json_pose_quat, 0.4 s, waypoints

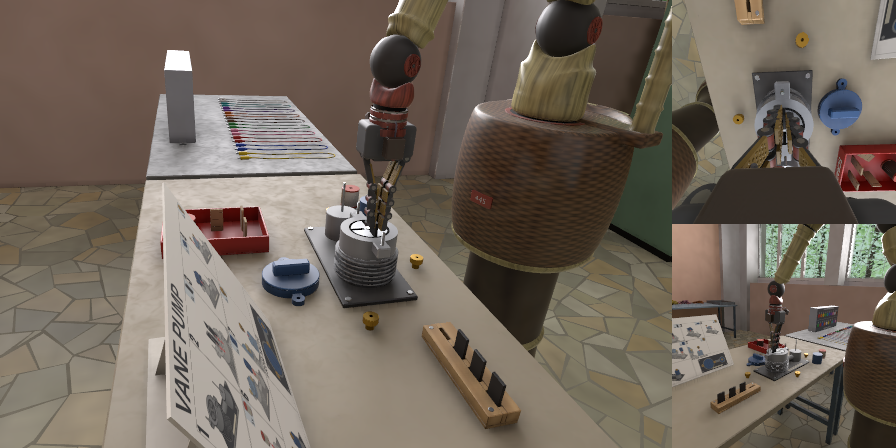R 546 35 147, 0 0 -100, 95 -30 0, 4. Base. Camera 1084 655 515, -53 -73 -43, -83 56 7
{"arm": {"position": [0.546, 0.035, 0.147], "rotation": [0.001, 0.805, 0.593, 0.002], "gripper": 0.004}, "base": [0.000, 0.000, 0.000]}

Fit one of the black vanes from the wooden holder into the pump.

{"arm": {"position": [0.545, 0.036, 0.130], "rotation": [0.002, 0.805, 0.593, 0.003], "gripper": 0.000}}
